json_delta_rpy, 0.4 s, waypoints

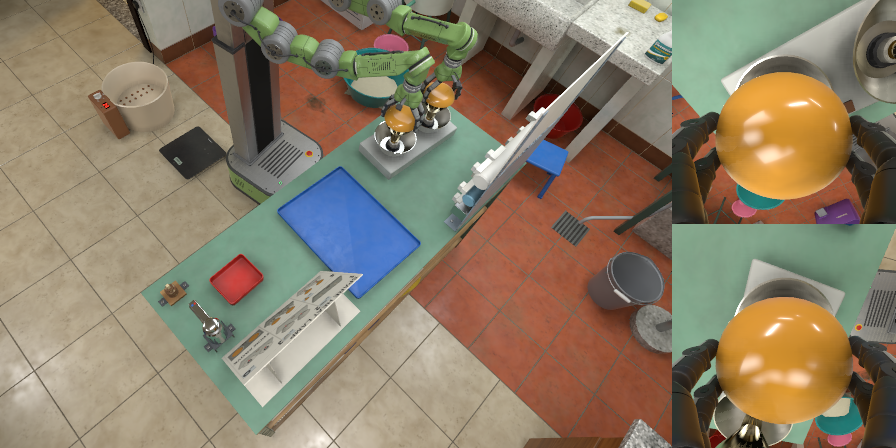R 648 -16 215, 1 0 -100, -99 -11 -1, 113, tips 19 -65 148, 18 64 147, -18 65 147, -18 -64 148. L 697 179 215, 0 0 -100, -68 -74 0, 113, tips 18 65 148, 18 -64 147, -18 -65 148, -18 65 147. Base. Camera 990 -1064 1356, -21 42 -88, 81 58 9

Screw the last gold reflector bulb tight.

{"right": {"position": {"x": -0.6, "y": -1.1, "z": -0.2}, "rotation": {"roll": -0.1, "pitch": -0.1, "yaw": -52.2}, "grip": 0.78, "thumb": {"thumb_x": -0.1, "thumb_y": 8.4, "thumb_z": 1.5}, "index": {"index_x": 0.0, "index_y": -14.9, "index_z": 2.2}, "middle": {"middle_x": 0.0, "middle_y": -17.4, "middle_z": 2.7}, "ring": {"ring_x": 0.0, "ring_y": 14.9, "ring_z": 2.4}}, "left": {"position": {"x": -0.9, "y": 0.2, "z": -1.3}, "rotation": {"roll": -0.3, "pitch": -0.2, "yaw": -50.7}, "grip": 0.78, "thumb": {"thumb_x": -0.3, "thumb_y": -8.4, "thumb_z": 1.4}, "index": {"index_x": 0.0, "index_y": 15.6, "index_z": 2.3}, "middle": {"middle_x": 0.0, "middle_y": 14.5, "middle_z": 2.3}, "ring": {"ring_x": 0.0, "ring_y": -17.0, "ring_z": 2.6}}, "base": {"forward": 0.0, "left": 0.1, "turn_left": 0.0}}
